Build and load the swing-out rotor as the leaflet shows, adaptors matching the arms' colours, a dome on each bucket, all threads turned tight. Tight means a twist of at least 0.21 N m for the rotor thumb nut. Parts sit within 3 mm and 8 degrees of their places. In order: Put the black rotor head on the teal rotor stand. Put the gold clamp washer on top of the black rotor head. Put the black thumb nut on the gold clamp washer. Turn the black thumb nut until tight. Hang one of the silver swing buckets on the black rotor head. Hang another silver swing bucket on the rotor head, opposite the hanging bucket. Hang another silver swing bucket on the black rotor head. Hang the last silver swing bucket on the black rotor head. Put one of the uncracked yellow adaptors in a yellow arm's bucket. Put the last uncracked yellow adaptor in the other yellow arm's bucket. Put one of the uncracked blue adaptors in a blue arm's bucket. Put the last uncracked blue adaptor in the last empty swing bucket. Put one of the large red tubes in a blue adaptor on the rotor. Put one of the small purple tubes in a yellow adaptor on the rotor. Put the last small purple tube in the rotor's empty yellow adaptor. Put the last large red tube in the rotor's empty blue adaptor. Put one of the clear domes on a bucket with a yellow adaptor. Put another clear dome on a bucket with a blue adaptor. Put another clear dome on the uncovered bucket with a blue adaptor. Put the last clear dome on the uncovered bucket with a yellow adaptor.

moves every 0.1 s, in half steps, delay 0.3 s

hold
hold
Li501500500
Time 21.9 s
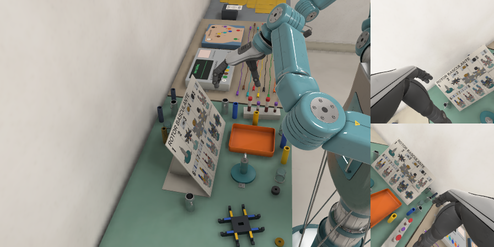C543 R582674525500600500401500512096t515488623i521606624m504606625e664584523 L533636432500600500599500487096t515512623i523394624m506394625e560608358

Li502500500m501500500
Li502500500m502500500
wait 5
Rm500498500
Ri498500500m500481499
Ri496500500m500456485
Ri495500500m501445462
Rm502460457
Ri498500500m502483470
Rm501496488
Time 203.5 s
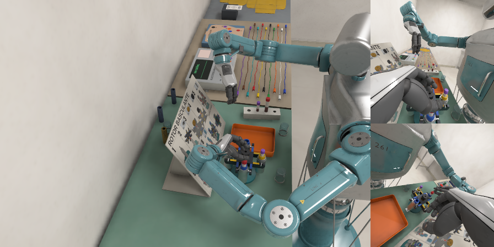C543 R533689488501600498512498401023t515528624i524566625m506566625e581673543 L546706432575566504500507400029t515475624i524431626m506431626e554691355

R467472571504512500500 L536526609499494528500
R476480553504510500500 L534528611499494528500
R487490528502506502500 L536528609499496528500e479496575
L536528609499496526500e481492583
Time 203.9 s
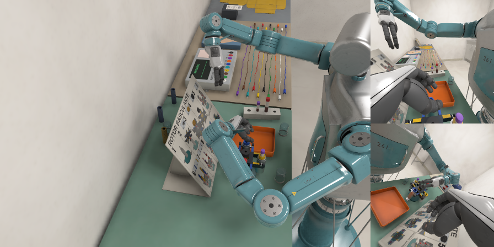C543 R524681507500600499501499400023t515528624i524566625m506566625e581663543 L553709454560579505501506400029t515475624i524431626m506431626e549692366

L536530611499496526500e485492589
L536530611499496528500e489492596
L536528611499498528500e496488602
L536526611499498528500
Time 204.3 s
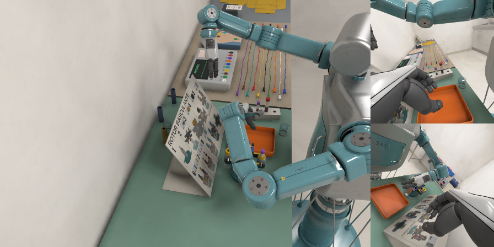C543 R521679513500600500498500400023t515528624i524566625m506566625e581661542 L560715477544589506503505400029t515475624i524431626m506431626e545690383

R500500500 L538524611499496528500
L538522611499496528500
L540522611499496528500e530468613
L540524605499496528500e536456609
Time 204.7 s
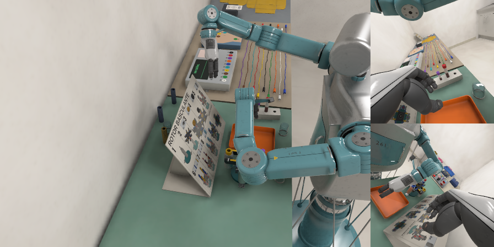C543 R521680513500600500498500400023t515528624i524566625m506566625e581661542 L566720496529596505503504400029t515475624i524431626m506431626e545688399

L533524587499496526500e539468591
L522522563499498522500
L511514534501498514500
L502506512
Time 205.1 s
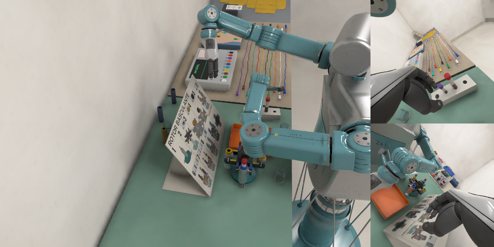C543 R521680513500600500498500400023t515528624i524566625m506566625e581661542 L574725521508600504505503400029t515475624i524431626m506431626e553681427

hold
hold
hold
L500516500t500497500i500503500m500502500
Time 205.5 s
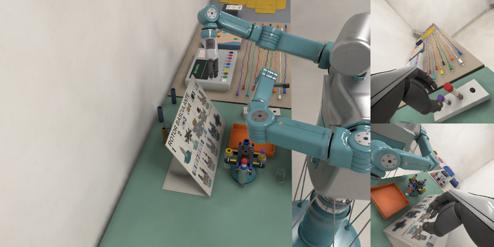C543 R521680513500600500498500400023t515528624i524566625m506566625e581661542 L576728527500600504505504400029t515475624i524431626m506431626e555681432

L498530500t500496499i500503499m500502499
L498536500t500498500i500503500m500503500
L500530500t500496500i500505500m500505500
L502518500
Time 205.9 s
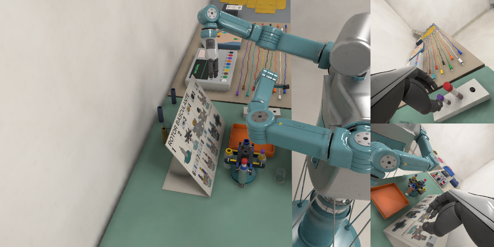C543 R521680513500600500498500400023t515528624i524566625m506566625e581661542 L576731527500600504505504400025t515473624i524433625m506433625e556682431

Lt500496500i500505500m500505500
Lt500497500i500505500m500505500
Lt500497500i500505500m500505500
Lt499497500i500506500m500505500
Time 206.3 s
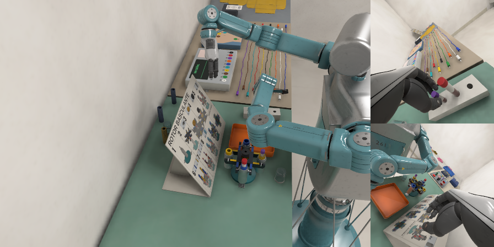C543 R521680513500600500498500400023t515528624i524566625m506566625e581661542 L576735527500600504505504400016t516469624i524438625m506438625e556685431

Lt499496500i500506500m500505500
Lt500499500i500501500m500501500
Lt501494498i499502498m500502498
Lt501489496i499504498m500504497
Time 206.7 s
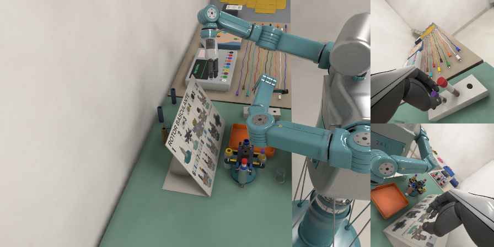C543 R521680513500600500498500400023t515528624i524566625m506566625e581661542 L576735527500600504505504400010t515468624i524443626m506443626e556685431

L498498500t501486496i499506498m500506497
L500480500t501488496i499506498
L500458500i498507497m500507497
L498450496500498500500
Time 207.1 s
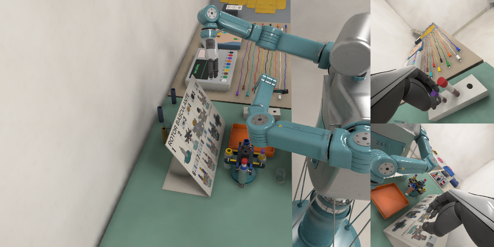C543 R521680513500600500498500400023t515528624i524566625m506566625e581661542 L576735527500600504505504400007t516466624i524444626m506443625e556685431

L490452488500494500500
L477456465500488498500e475472469
L464458441500482498500e464474445
L453464420500478498500e459480425
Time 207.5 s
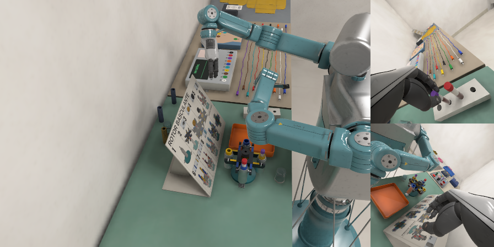C543 R521680513500600500498500400023t515528624i524566625m506566625e581661542 L575726526499600504507504400007t516466624i524444625m507444625e555680431

L451468412502478498500e459484413
L449472406502478498500
R502502500t500497500i500503500m500503500 L447474406500478498500
R518506501500498500500t500495500i500505500m500505500 L447474404500480498500
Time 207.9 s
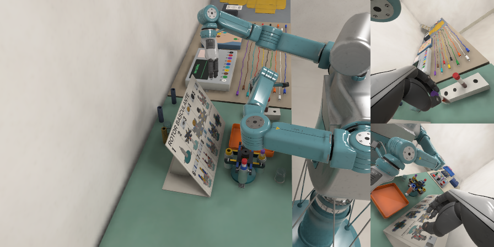C543 R521680513500600500498500400023t515528624i524566625m506566625e581661542 L566718511500600505521505402007t516466624i524444625m507444625e547676416

R540516503500494500500m500504500 L449476404500480498500
R564534508498492500500 L449476404500480498500
R581548513498490498500 L449476406498480498500e499482406
R589558517498490498500 L449476406500480498500e505482404
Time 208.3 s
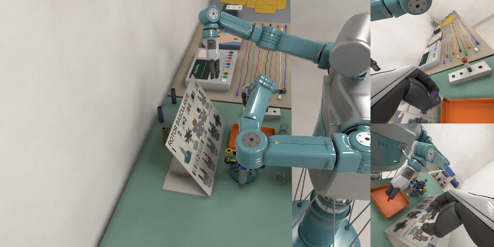C543 R525681513499600500500500400031t515524624i524570625m506570625e583665546 L555712492500600507536506407007t516466624i524444625m507444625e542674396

R589560517498490498500 L451476404500478500500e510484402
R589562517498490498500e574550559 L450478402500478500500e519488403
R589562517498490498500 L450476402500480498500
R591562519498490498500 L455476404500480498500
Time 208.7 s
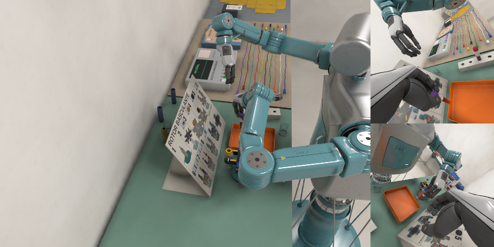C543 R542692516499600499506499400032t515523624i524571625m506570625e595678560 L545707472500600507549506413007t516466624i524444625m507444625e543671376

R589562519498490498500 L459478407500478498500
R587560521498492498500 L465484423500480500500
R589560521498492498500 L476492441500484500500
R589558523498490498500 L489498468500490500500
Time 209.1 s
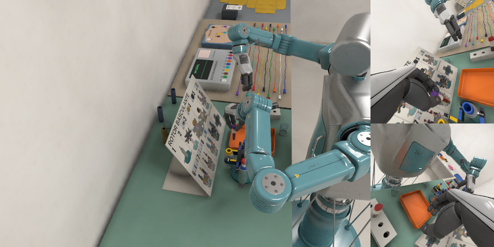C543 R560705519499600498513499401032t515523624i524571625m506570625e612686571 L535702452500600508562507422007t516466624i524444625m507444625e549670356

R585554523498490498500
R569544518498492498500 L500500500t501487496i499506498
R552532512498492498500
R528516505
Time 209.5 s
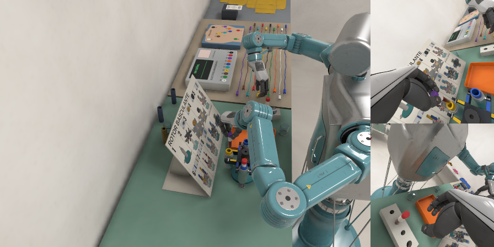C543 R579717524500600497519497402032t515523624i524571625m506570625e632688577 L532701444499600509568507427007t516466624i524444625m507444625e553669350

hold
hold
hold
hold
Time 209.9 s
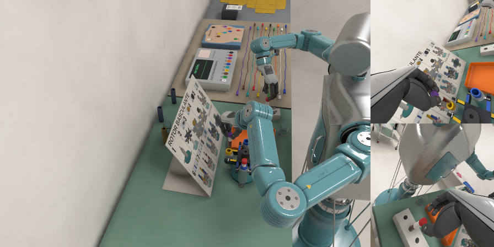C543 R586721525501600496523496403032t515523624i524571625m506570625e639686579 L532701444499600509568507427007t516466624i524444625m507444625e553669350

L500502502494500502500
L500504502488500506500
L502506502
L502508500
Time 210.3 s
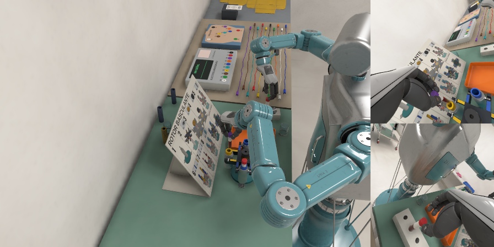C543 R586721525501600496523496403032t515523624i524571625m506570625e639686579 L532701444499600507568506427007t516466624i524444625m507444625e552669350

L500514498
L500518500
L500522500
L500522500
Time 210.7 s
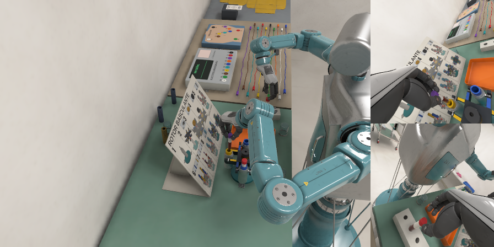C543 R586721525501600496523496403032t515523624i524571625m506570625e639686579 L532703444496600503568505427007t516466624i524444625m507444625e551669352

L500514500
L500506500
hold
hold
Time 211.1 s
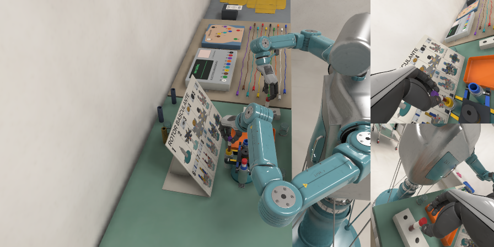C543 R586721525501600496523496403032t515523624i524571625m506570625e639686579 L532707444496600503568505427007t516466624i524444625m507444625e551671352

hold
R502516500t500502500i499499500m500499500 L500516500e502500496
R502532502t501506499i499497499m500497499 L500534500
R502536502t500505500i500495500m500495500 L500542500
R500532500t500504500 L500540500
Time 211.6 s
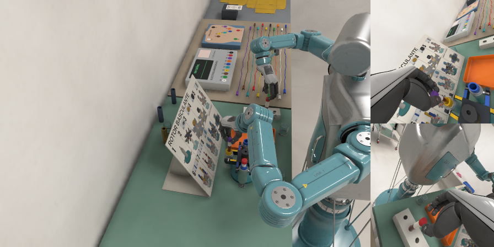C543 R586721525501600496523496403032t515523624i524571625m506570625e639686579 L532707444496600503568505427007t516466624i524444625m507444625e551672351

R500518500t500503500i500496500m500496500 L498528500
R500506500t500503500i500495500m500495500 L500518500t501490497i499504499m499505498
R500500500t500503500i500495500 L500508500500498500500t500497499i500501499m500502499
Rt500503500i500495500m500496500 Lt500501500i500499500m500499500
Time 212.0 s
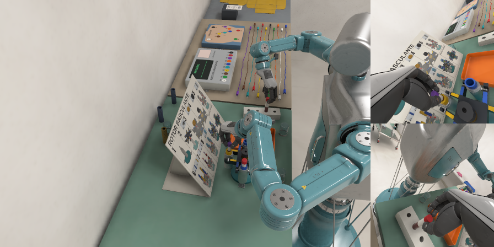C543 R586728526501600496523496403022t515529624i524566625m506566625e640688578 L532716444496600503568505427007t516466624i524444625m507444625e552675351

Rt500503500i500495500m500495500 Lt500501500i500499500
Rt500499500i500495500m501500500 L500494500t500502500i500498500m500498500
Rt500503499i500499499m500499499 L500478500t500502500i500498500m500498500
Rt500509498i499498499m500498499 L500462498t500506500i500493500m500492500
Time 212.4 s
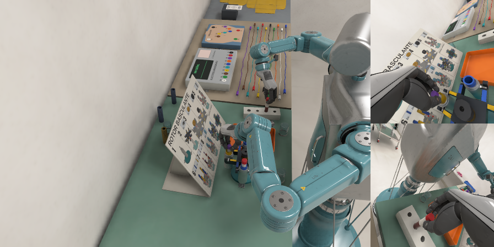C543 R586729526501600496523496403014t515531624i524560625m506561625e640688578 L532717444496600503569505427010t516468624i525443625m507443625e552676351

Rt501513496i499497498m499495498 L500454490t500505500i500493500
R500496500t501509498i499497499m499496499 L499452478t499502500
R500480500i499495499m500495498 L494454454
R500460498 L491460430i499499500
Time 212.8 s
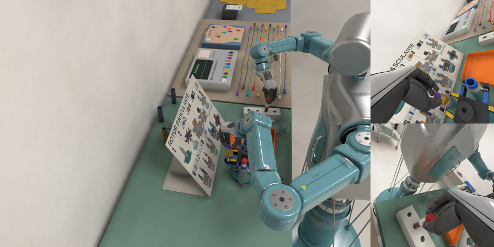C543 R586729526501600496523496403013t515532624i524559625m507560625e640688578 L532712443496600503568505427019t516472624i524438625m507437625e552673351

R498450496t501508498m500495498e490482504 L489474426
R494450490500502500500 L492486438
R479456469500504498500 L495494466
R466458443500506498500t501510497
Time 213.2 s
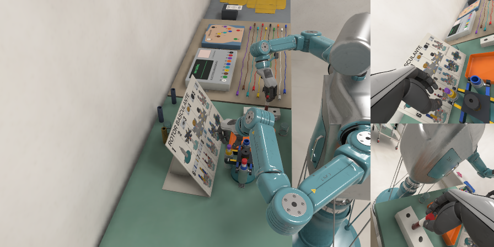C543 R586723525501600496523496403012t515532624i524559626m507560625e639686579 L531703433496600503569505427023t515473624i524435625m507434625e559669340

R457462423500506498500 L498502498
R455464416498506498500
R453466410498506498500
R451468408498506498500i499495498
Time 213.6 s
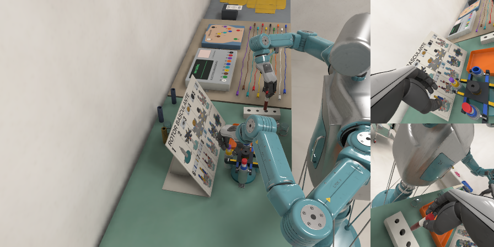C543 R581714517501600497520496402012t516533624i524559626m506560625e627688576 L530702427496600503568505427023t515472624i524434625m507434625e563669337

R453470408498506498500t501511497m500495498
R453472408498506498500t501512497i499494498m500494498
R453472408498506500500e420484441
R453472408498506500500t501512496
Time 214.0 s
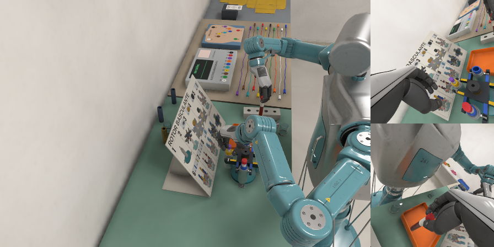C543 R571707498503600496516495401012t516533624i524559625m506560625e607690566 L530702426496600503569505427023t515472624i524434625m507434625e563669337

R455472408498506500500m499494497
R455472406498506500500
R457474407498506500500
R461476411498506498500
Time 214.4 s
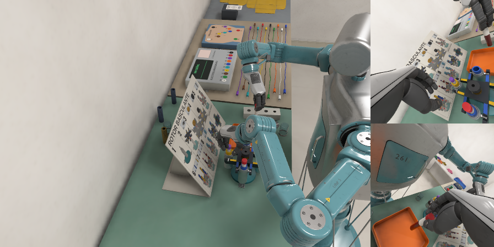C543 R561701479504600495511495401011t516533624i524559626m507560625e590686553 L530702426496600503569505427023t515472624i524434625m507434625e563669337

R469482427498506498500
R478490447500506500500
R489496472
hold
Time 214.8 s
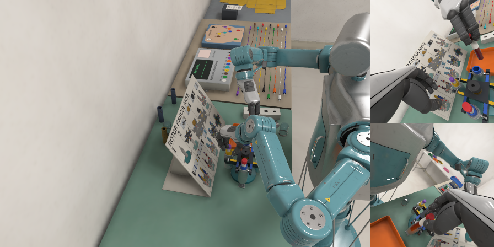C543 R553696460506600494507494400011t516533624i524559625m506560625e580682538 L530702426496600503569505427023t515472624i524434625m507434625e563669337

hold
hold
R500500500498500500500
hold
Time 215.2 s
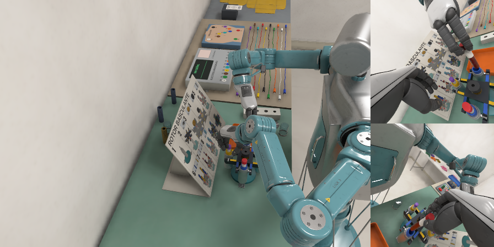C543 R551695455506600495505494400011t516533624i524559625m506560625e578681534 L530702426496600503569505427023t515472624i524434625m507434625e563669337

hold
R500502504498500506500
R500504506496500510500
R500506504
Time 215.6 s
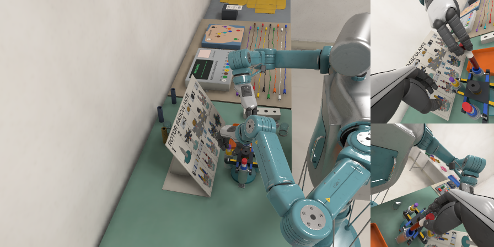C543 R551695455506600493505493400011t516533624i524559625m506560625e578681535 L530702426496600503569505427023t515472624i524434625m507434625e563669337

R500510502
R500514500
R500518500
R500522500
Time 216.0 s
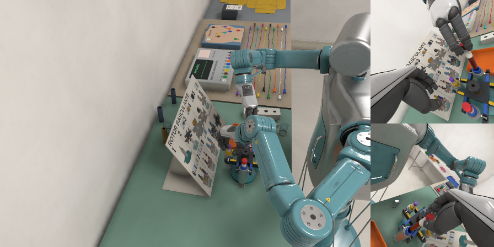C543 R551696456501600492506492400011t516533624i524559625m506560625e579683537 L530702427496600503569505427023t515472624i524434625m507434625e563669337

R500522500
R500514500
Rt500511497
hold
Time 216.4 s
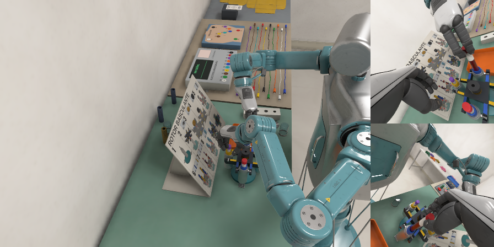C543 R551700456501600492506492400011t516533624i524559625m506560625e580685537 L530702426496600503569505427023t515472624i524434625m507434625e563669337

hold
hold
hold
R500518500
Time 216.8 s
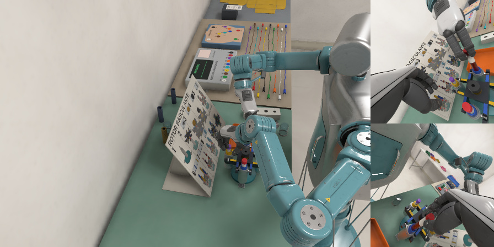C543 R551701456501600492506492400011t515533624i524559625m506560625e580686537 L530702426496600503569505427023t515472624i524434625m507434625e563669337

R500538500e508516508
R500554500
R502556500
R502550500
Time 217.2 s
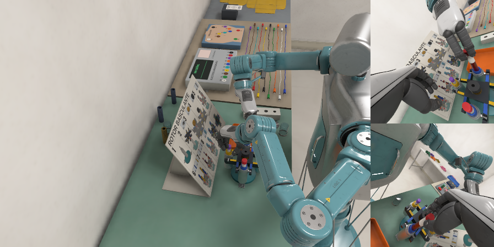C543 R551704456501600492505492400011t515533624i524559625m506560625e581687538 L530702426496600503569505427023t515472624i524434625m507434625e563669337

R500540500
R498528500
R500518500t500509497i499495498m500496498
Rt500503499i500498499m500499499
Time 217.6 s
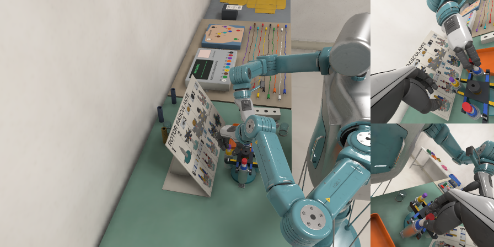C543 R551714456501600492506492401011t515533624i524559625m506560625e583693539 L530702426496600503569505427023t515472624i524434625m507434625e563669337

R500502500500498500500t500499500i500501500m500501500
Rt500499500i500502500m500501500
R500496500t500498500i500502500m500502500
R500478500t500498500i500503500m500502500
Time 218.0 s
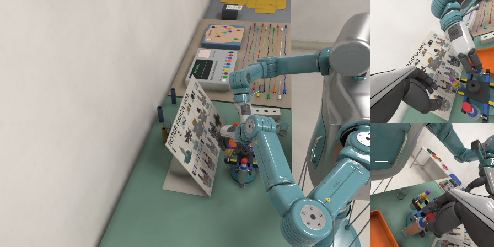C543 R551717456501600492506492400013t515532624i524559625m506560625e584694539 L530702426496600503569505427023t515472624i524434625m507434625e563669337

R500462502t500495500i500507500m500505500
R494464510t500496500m500505500
R487476524502500500500
R472488551504500500500
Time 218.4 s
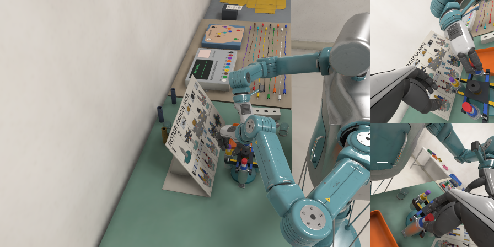C543 R551715456501600492506492401018t515530624i524562625m506563625e583692538 L530702426496600503569505427023t515472624i524434625m507434625e563669337

R461498575504500502500 L502498502t500503500i500497500m500497500
R451510588506500502500 L510494510500510500500t500509500i500491500m500491500
R445520590506500502500 L523490521500520500500t500513500i500487500m500487500
R443526590506500500500 L539494541500530500500e483492519
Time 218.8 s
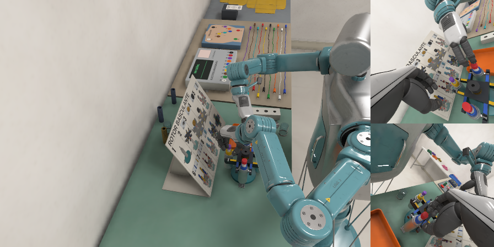C543 R547710463501600494507494400026t515526624i524567625m506567625e584689542 L530702426496600503569505427023t515473624i524434625m507434625e563669337

R445528588506500500500 L554504556500534500500i500494500e473494531
R457522580506500502500 L562514568500536500500
R472514567506500502500 L567520572500538498500
R485506539 L571524574500538498500
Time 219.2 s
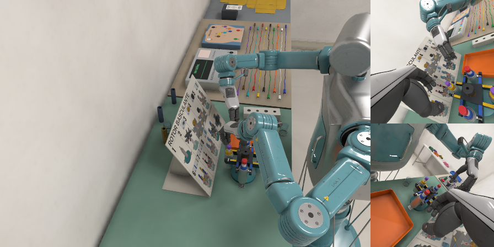C543 R536714482501600497507497400026t515526624i524567625m506567625e586688545 L536701432496600504556505417048t515485624i524422625m507421625e559668340

R495502514 L571528574500536500500
L571532574500536500500
L571532574500538500500
L571534574500538498500e469518579
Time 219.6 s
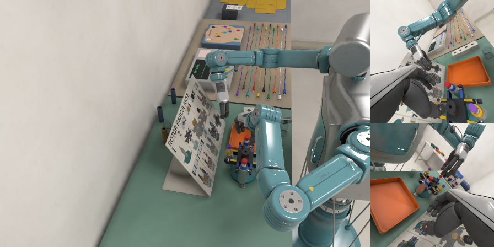C543 R530717493500600500507500400026t515526624i524567625m506567625e586687547 L550705447498600504532504405050t515486624i524420625m507421625e551671353

L571536574500536498500e475518585
L571538572502536500500
L571540572502536500500
L569542570500538500500
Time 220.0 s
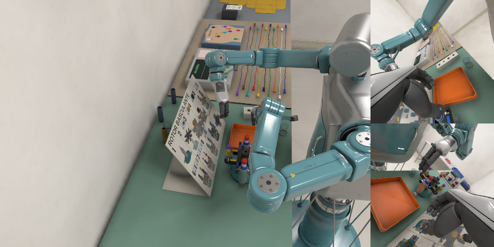C543 R530717494500600500507500400026t515526624i524567625m506567625e586687547 L565712463500600503506504400051t515486624i524420625m507421625e544675370

L568542568500538500500
R500500500 L568542564500536500500
L568542562502536500500
L564544560502536500500
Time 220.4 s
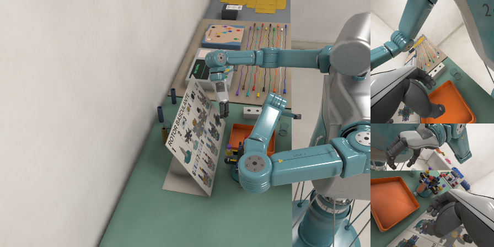C543 R530717493500600500507500400026t515526624i524567625m506567625e586687547 L578720476500600504483504402051t515486624i524420625m507421625e542679385

L560542554500536498500
L549538540500534498500
L537530527502530500500
L521518515502518500500
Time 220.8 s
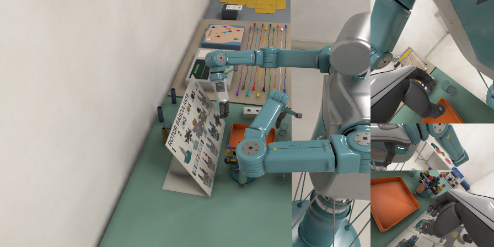C543 R530717493500600500507500400026t515526624i524567625m506567625e586687547 L593730490501600503455503411051t515486624i524420625m507421625e546686407

hold
hold
hold
hold
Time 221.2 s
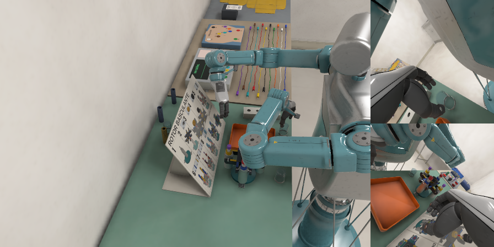C543 R530717493500600500507500400026t515526624i524567625m506567625e586687547 L600735496502600503440504420051t515486624i524420625m507421625e548689413

R503496520500506500500t500494500i500506500m501506500 L498518498t500498500i500501500m500501500e500502498
R506490546500510500500t500489500i500511500m501512500 L498536498t500494500i500503500m500503499
R511492574498514500500t500489500i500511500m500511500 L498544500i500505500m500505500
R515498592498516500500e546496556 L500538500i500505500m500505500
